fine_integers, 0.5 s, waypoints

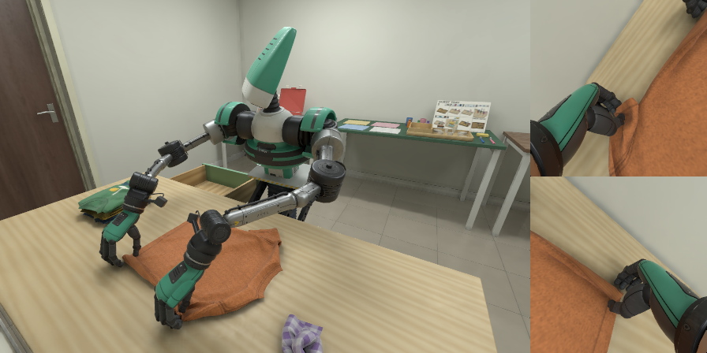R 686 -128 797, 0 1 -100, 100 -1 0, 32, tips 15 23 125, 21 70 125, 4 68 126, -12 69 121, -28 71 109. L 719 142 794, -5 2 -100, -91 42 5, 0, tips 16 -43 121, 21 -57 124, 4 -59 124, -13 -57 121, -28 -59 110. Base. Camera 949 519 1286, -78 -50 -38, -54 84 -1
68550,-12771,79733,-22304,-22054,-89,3154,1545,2263,12452,2059,7022,12545,400,6811,12570,-1237,6864,12135,-2790,7080,10915,71874,14221,79398,16768,-26223,-620,0,1586,-4325,12085,2113,-5746,12411,379,-5905,12413,-1256,-5714,12148,-2802,-5910,10957,0,0,0

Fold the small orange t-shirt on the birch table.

69196,-12757,79715,-22309,-22054,-91,1376,1494,3179,12461,2057,5994,12550,401,5883,12574,-1236,6088,12136,-2751,6206,10918,71838,14265,79209,16753,-26210,-647,48,1687,-4876,11886,2012,-5097,12208,382,-5697,12344,-1256,-5444,12149,-2705,-5675,10958,-5,-10,0
